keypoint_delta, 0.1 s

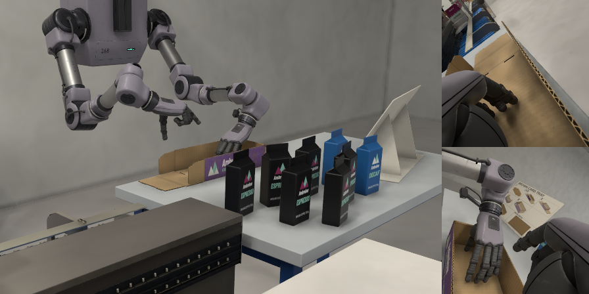R -112 403 1830, 31 91 29, 90 -38 21, 71, tips 15 -12 123, 26 105 125, 5 44 75, -11 40 66, -27 37 60. L 42 539 1962, -5 100 0, 67 3 74, 96, tips 15 12 123, 26 -105 124, 5 -107 125, -16 -106 122, -40 -102 103. Base. Camera 1354, 1 24 97, 100 -3 0

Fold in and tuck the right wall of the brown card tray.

R498501500505497502496501500t500506501i500496501m500500500r500500500l500500500 L495517499497494508512507519t501495501i500500500m500512504r500500500l500500500 B500500500
